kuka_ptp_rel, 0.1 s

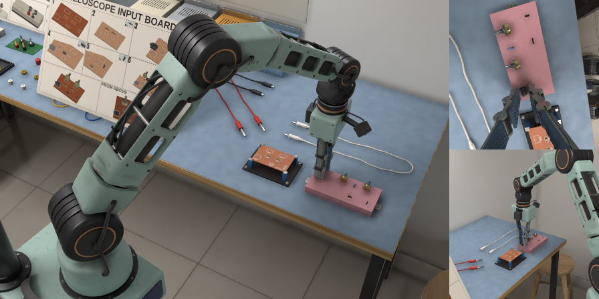R joints 25 37 6 86 -5 57 -115, 550 -199 823, 0 -1 -100, -99 -13 0, 19. Torso joints 222. Base. Camera -314 -563 1752, 58 43 -69, 60 -80 -1

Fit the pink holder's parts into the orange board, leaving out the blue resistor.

GRIP(0.0)
